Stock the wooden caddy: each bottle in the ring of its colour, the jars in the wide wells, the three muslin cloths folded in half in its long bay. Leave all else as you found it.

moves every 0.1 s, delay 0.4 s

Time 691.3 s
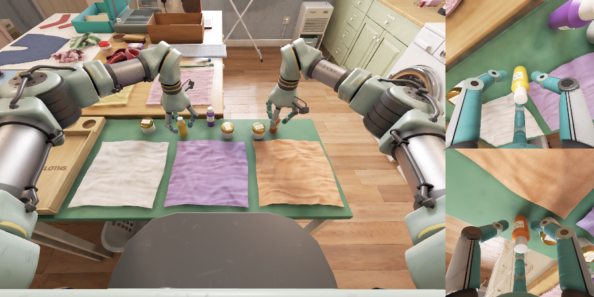C552 R552622377500600500400500500043t500471647i525515647m475514646e589561316 L464622372500600500600500500045t500530647i527485647m474485647e419555317 E500552

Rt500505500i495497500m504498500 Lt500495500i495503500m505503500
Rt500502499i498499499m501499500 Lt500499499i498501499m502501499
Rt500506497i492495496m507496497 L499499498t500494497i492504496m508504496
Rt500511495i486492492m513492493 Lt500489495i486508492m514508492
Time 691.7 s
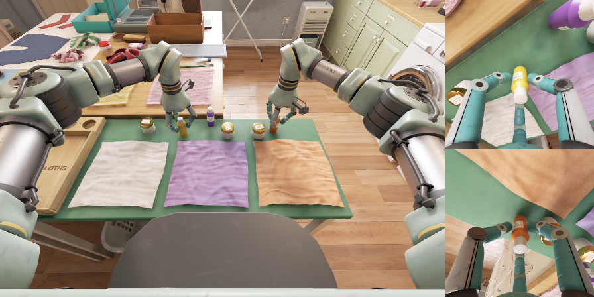C552 R552622377500600500400500500030t500478647i520511647m479512646e589562316 L464622372500600500600500500031t500523647i520488647m480488647e419555317 E500552

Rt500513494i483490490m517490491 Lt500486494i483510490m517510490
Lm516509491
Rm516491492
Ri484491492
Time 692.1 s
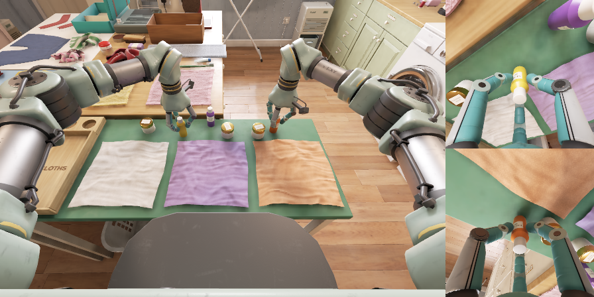C552 R552622377500600500400500500026t500479647i518510647m481511647e589562316 L464622372500600500600500500026t500522647i518490647m482489647e419555317 E500552

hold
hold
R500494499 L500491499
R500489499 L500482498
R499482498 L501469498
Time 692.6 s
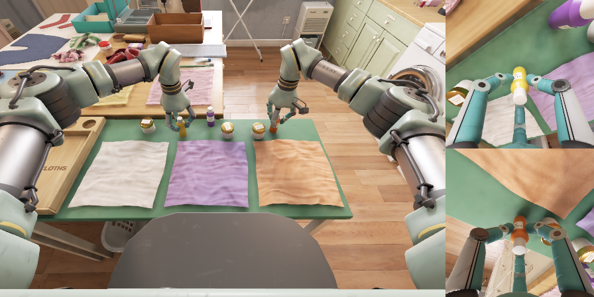C552 R552623377500600500400500500024t500480646i517510646m481511646e589562316 L464622372500600500600500500024t500520646i517490646m483490646e419555317 E500552

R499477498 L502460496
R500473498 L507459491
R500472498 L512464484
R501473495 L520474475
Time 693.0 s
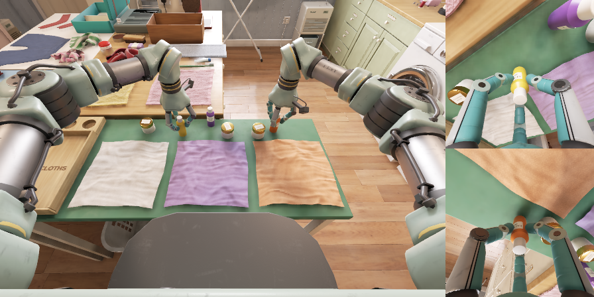C552 R552622377500600500400500500024t500480646i517510646m481511646e589561316 L464621372500600500600500500024t500520646i517490646m483490646e419554317 E500552

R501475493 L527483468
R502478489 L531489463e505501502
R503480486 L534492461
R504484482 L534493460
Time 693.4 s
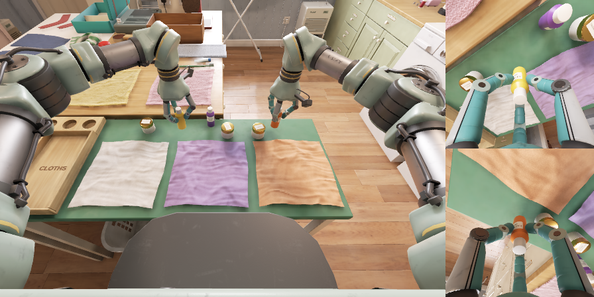C552 R552614377500600500400500500024t500480646i517510646m481511646e590557317 L466609370500600500600500500024t500520646i517490646m483490646e418546317 E500552

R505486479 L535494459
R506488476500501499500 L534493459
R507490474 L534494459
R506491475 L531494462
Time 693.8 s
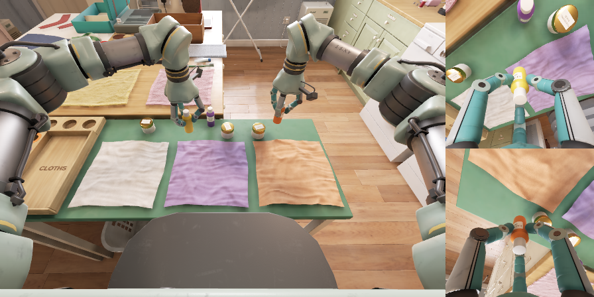C552 R553607375500600500400500500024t500480646i517510646m481511646e593552316 L475605360500600500600500500024t500520646i517490646m483490646e418545317 E500552

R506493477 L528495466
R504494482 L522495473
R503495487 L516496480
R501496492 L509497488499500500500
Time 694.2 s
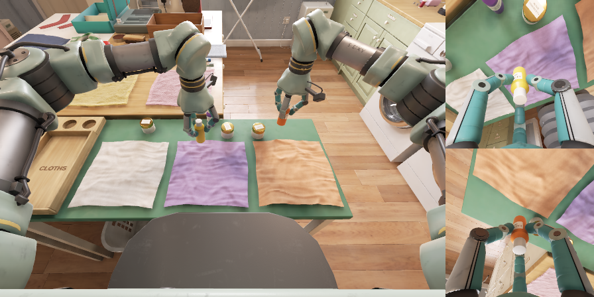C552 R554604368500600501400500500024t500480646i517510646m481511646e599551313 L486603347500600501600500500024t500520646i517490646m483490646e422545318 E500552

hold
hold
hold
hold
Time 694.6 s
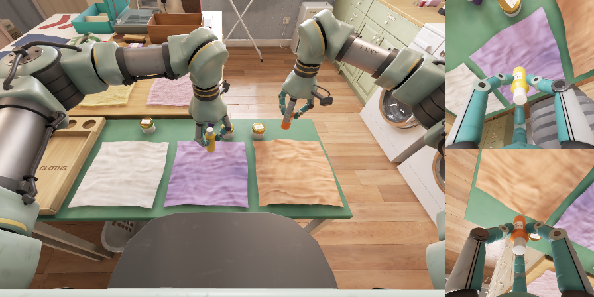C552 R556602362500600500400500500024t500480646i517510646m481511646e603550310 L494602338500600500600500500024t500520646i517490646m483490646e426545320 E500552

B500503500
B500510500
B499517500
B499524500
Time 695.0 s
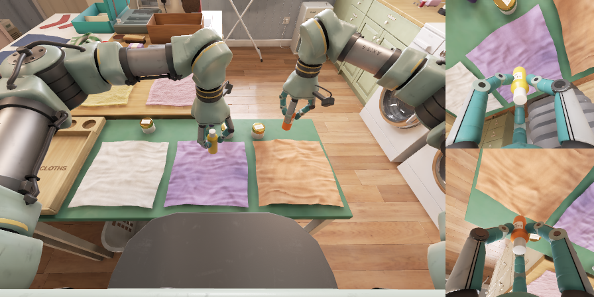C552 R556602361500600500400500500024t500480646i517510646m481511646e604550310 L495602337500600500600500500024t500520646i517490646m483490646e427545320 E500552

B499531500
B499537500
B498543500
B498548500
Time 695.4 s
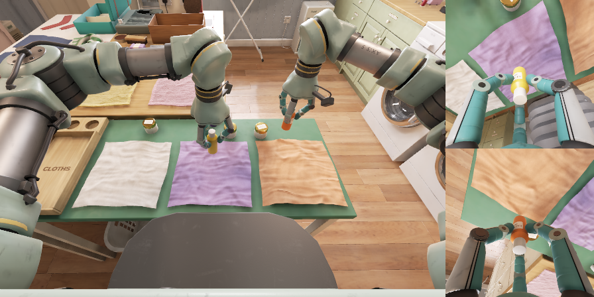C552 R555602361500600500400500500024t500480646i517510646m481511646e604550310 L494602337499600499600501500024t500520646i517490646m483490646e427545320 E500552

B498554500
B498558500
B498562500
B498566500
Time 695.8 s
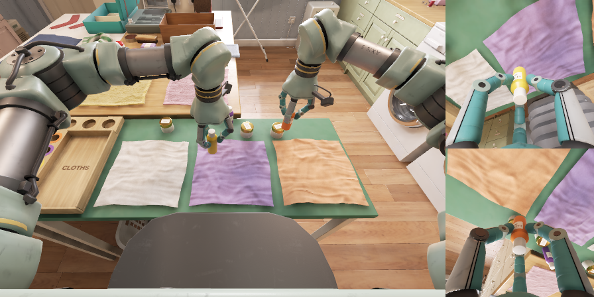C552 R556602361500600500400500500024t500480646i517510646m481511646e606550310 L495602337500600499600500500024t500520646i517490646m483490646e429545320 E500552

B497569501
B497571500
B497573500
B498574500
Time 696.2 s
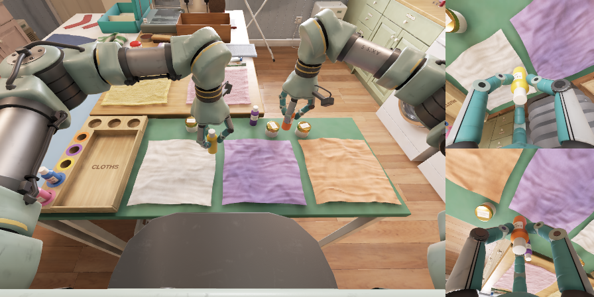C552 R556602361500600500400500500024t500480646i517510646m481511646e607550310 L495602337500600500600500500024t500520646i517490646m483490646e430545320 E500552

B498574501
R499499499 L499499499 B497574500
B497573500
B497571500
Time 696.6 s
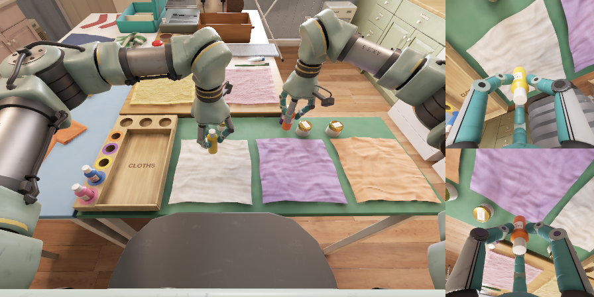C552 R556602361500600500400500500024t500480646i517510646m481511646e608550310 L495602337500600500600500500024t500520646i517490646m483490646e431545320 E500552

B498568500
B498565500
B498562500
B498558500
